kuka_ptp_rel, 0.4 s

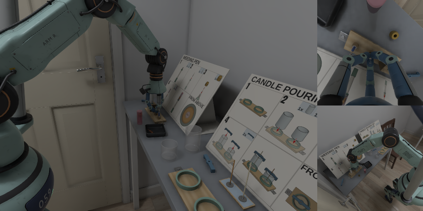R joints -44 40 83 -8 50 -57, 392 409 858, 0 1 -100, -28 96 1, 1, tips 0 -8 146, 8 4 146, -7 4 146. Torso joints 235. Base. Camera 336 -452 1230, 7 92 -38, 100 -7 1

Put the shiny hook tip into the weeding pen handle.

PTP_REL {A1 -0.18, A2 -1.42, A3 -0.30, A4 0.18, A5 1.73, A6 -0.13}
GRIP(0.0)
